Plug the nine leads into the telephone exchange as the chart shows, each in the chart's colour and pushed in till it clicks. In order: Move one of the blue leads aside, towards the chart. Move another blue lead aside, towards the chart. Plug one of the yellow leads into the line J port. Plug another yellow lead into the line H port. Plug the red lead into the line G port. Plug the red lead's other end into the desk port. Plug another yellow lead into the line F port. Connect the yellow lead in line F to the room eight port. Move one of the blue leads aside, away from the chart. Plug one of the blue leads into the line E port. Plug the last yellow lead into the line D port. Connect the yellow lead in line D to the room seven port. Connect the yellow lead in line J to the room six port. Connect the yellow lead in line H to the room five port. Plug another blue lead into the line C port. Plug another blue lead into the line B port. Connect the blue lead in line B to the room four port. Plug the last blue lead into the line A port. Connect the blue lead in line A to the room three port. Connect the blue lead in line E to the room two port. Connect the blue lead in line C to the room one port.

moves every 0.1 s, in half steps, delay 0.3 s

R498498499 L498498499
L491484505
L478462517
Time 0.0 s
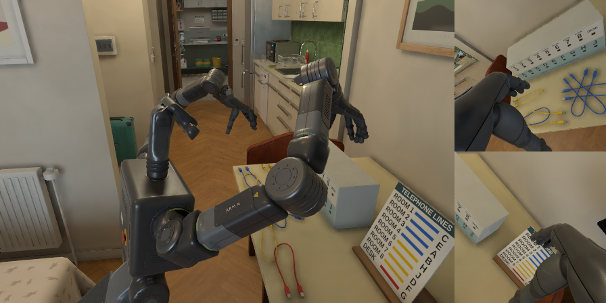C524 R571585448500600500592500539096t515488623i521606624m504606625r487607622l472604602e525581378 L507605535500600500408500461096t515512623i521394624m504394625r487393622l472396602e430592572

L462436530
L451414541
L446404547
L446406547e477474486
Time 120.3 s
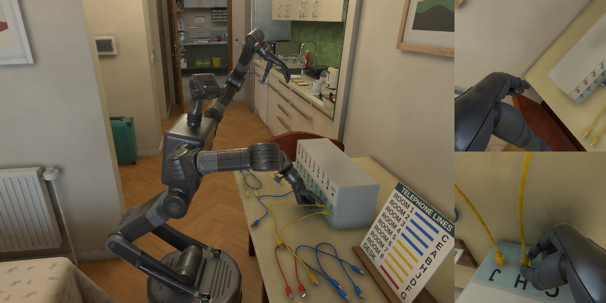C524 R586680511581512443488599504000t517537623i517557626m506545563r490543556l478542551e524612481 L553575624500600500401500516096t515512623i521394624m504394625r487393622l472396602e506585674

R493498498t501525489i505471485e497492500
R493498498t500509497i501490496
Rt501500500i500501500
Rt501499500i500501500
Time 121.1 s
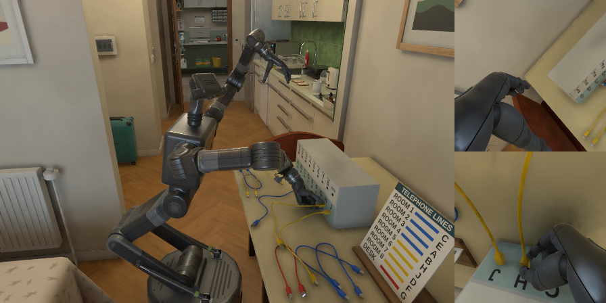C524 R586680511582512443488599503002t517535624i516560626m506545563r490543556l478542551e524611481 L554575624500600500401500516096t515512623i521394624m504394625r487393622l472396602e506585675

Rt498493501m500499505r500498506l501498505
Ri499503500m500498508r500499504l500499503
Rm500498505r500499507l501498504
Rm500499504r500499505
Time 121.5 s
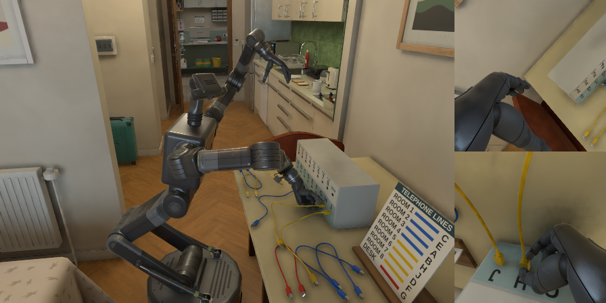C524 R586680511582512443488599503010t517530623i516564625m507546565r490542557l478541552e524611481 L554575624500600500401500516096t515512623i521394624m504394625r487393622l472396602e506585675

R494496500m500500502l501499503
R483494508m500500502r500500502
R464490517m500500502
R437472524500496500500l500500501
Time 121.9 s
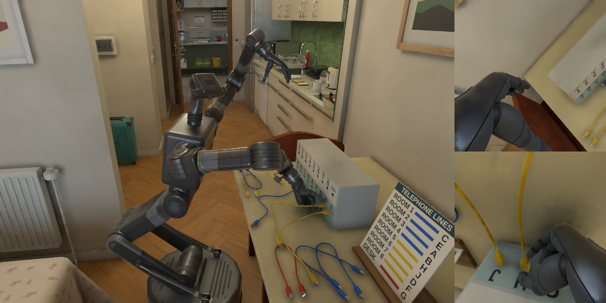C524 R586680511582512443488599503014t515526624i515568625m507543572r490540564l478539558e524611481 L554575624500600500401500516096t515512623i521394624m504394625r487393622l472396602e506585675

R414452520500492500500
R406434506500490500500
R407424491500488500500e460438463
R407418486500486500500
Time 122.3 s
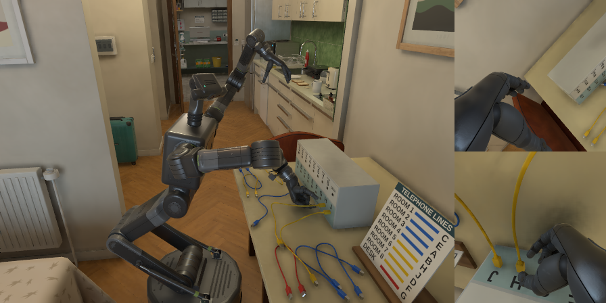C524 R578678515582512444488599503014t515526624i515568625m507543574r490540566l479539559e524609481 L554575624500600500401500516096t515512623i521394624m504394625r487393622l472396602e506585675

R410418486500486500500
R424430489499490499500
R444448493499492499500
R470472495500496500500
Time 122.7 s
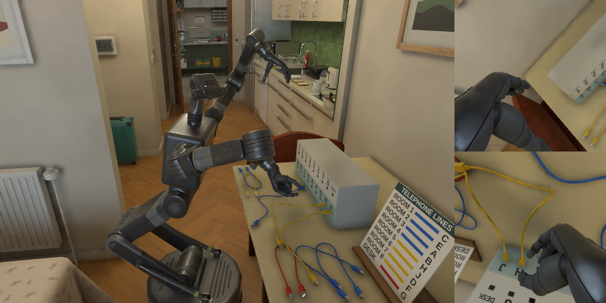C524 R557661515588512454487599502014t515526624i515567625m507543574r490540566l478539560e513594471 L554575624500600500401500516096t515512623i521394624m504394625r487393622l472396602e506585674

R489490497
hold
R499498499
B499500500
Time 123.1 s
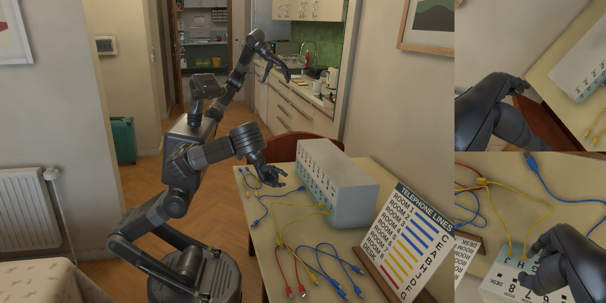C524 R547652514590512459488599501014t515526624i515567625m507543574r490540566l478539560e508589467 L554575624500600500401500516096t515512623i521394624m504394625r487393622l472396602e506585674

B490497499
B476493498
B465490497
B463490497
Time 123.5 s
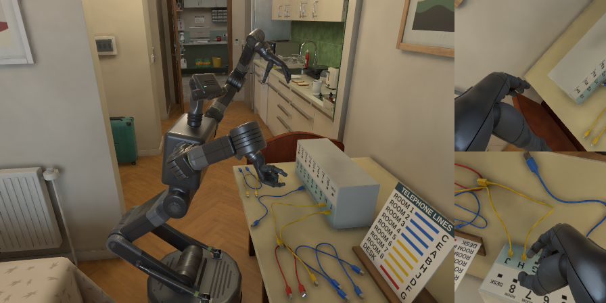C524 R547652514590512458488599501014t515526624i515567625m507543574r490540566l478539560e508589467 L554575624500600500401500516096t515512623i521394624m504394625r487393622l472396602e506585674

B472493498
hold
hold
hold
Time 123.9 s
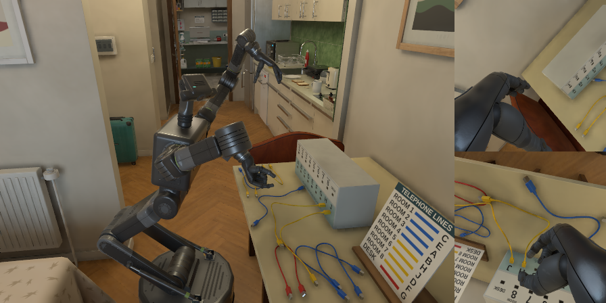C524 R532651511590511457488599502014t515526624i515567625m507543574r490540566l478539560e494589465 L539575621500600500401500516096t515512623i521394624m504394625r487393622l472396602e494584672

hold
hold
hold
hold
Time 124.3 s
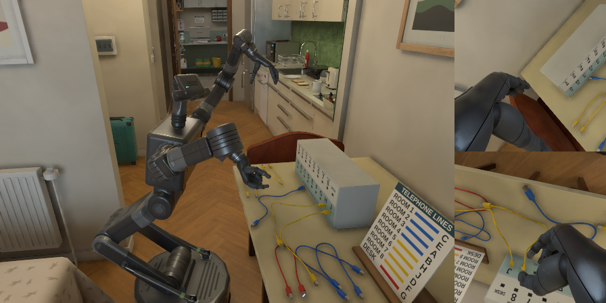C524 R532652511590512457487599502014t515526624i515567625m507543574r490540566l478539560e491589465 L540576621499600500401499516096t515512623i521394624m504394625r487393622l472396602e491585672

hold
hold
hold
R500500483513508499500
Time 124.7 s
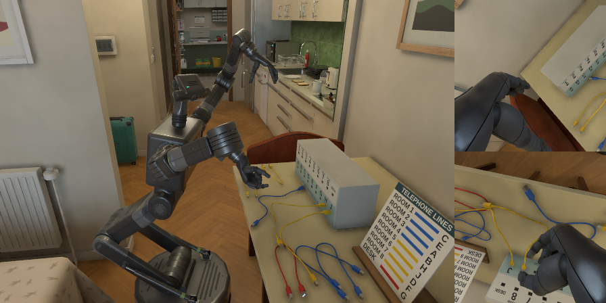C524 R530651511590511457488599502014t515526624i515567625m507543574r490540566l478539560e491589465 L537575621500600500401500517096t515512623i521394624m504394625r487393622l472396602e491585672

R501502466526516498500
R504504446540526495500
R506504434548532495500
R507502427551536495500
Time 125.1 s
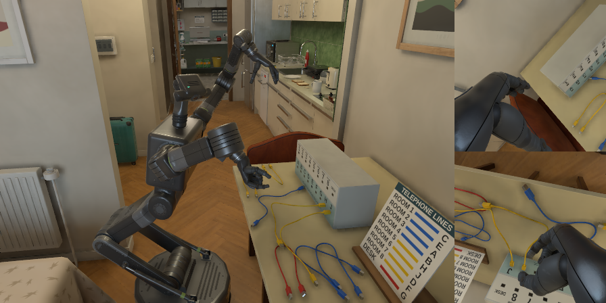C524 R531652510589513456488599505014t515526624i515567625m507543574r490540566l478539560e490590463 L538576621500600500401500516096t515512623i521394624m504394625r487393622l472396602e491585672

R507498427551538495500
R509496428550540494500
R509496428547542494500
R509498425545544495500e426536455
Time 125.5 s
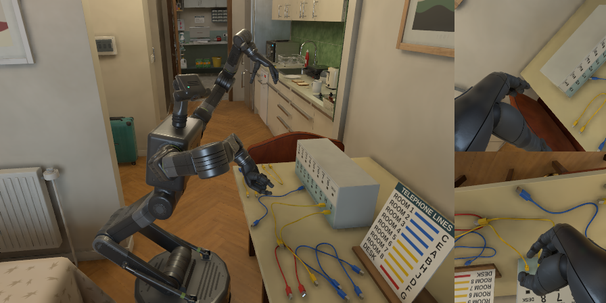C524 R532654496578527444496592539014t515526624i515567625m507543574r490540566l478539560e477599445 L538575621500600500401500517096t515512623i521394624m504394625r487393622l472396602e491585672

R509498422544544494500
R507498421543546492500
R507498421540548492500
R507502418540550492500
